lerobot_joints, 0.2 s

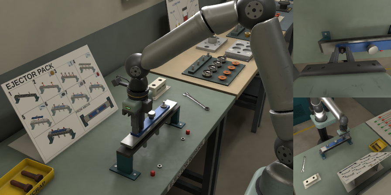R joints 24 26 37 108 -19 53 22, 515 46 132, 0 0 -100, 0 -100 0, 23. Torso joints 516. Camera 11 841 795, 44 -74 -50, -86 -52 1
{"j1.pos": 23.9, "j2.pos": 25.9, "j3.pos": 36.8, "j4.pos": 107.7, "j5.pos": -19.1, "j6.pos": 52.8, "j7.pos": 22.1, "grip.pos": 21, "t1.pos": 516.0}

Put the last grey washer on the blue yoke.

{"j1.pos": 23.9, "j2.pos": 25.9, "j3.pos": 36.8, "j4.pos": 107.7, "j5.pos": -19.1, "j6.pos": 52.8, "j7.pos": 22.1, "grip.pos": 0, "t1.pos": 516.0}
